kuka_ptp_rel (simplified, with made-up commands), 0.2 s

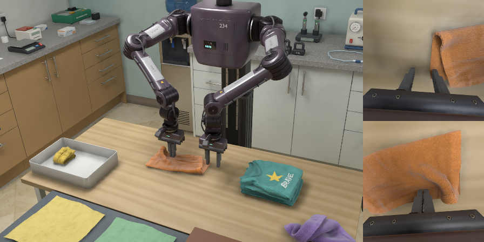R joints 84 16 -122 83 -56 -2 -22, 467 -75 19, 0 1 -100, 0 -100 -1, 2. L joints 82 25 -119 89 -57 -7 -26, 451 116 15, 0 -1 -100, 0 -100 1, 38. Torso joints 822. Base. Camera 1732 708 985, -76 -44 -47, -47 88 -5

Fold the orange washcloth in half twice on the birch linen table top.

R: GRIP(6.0)
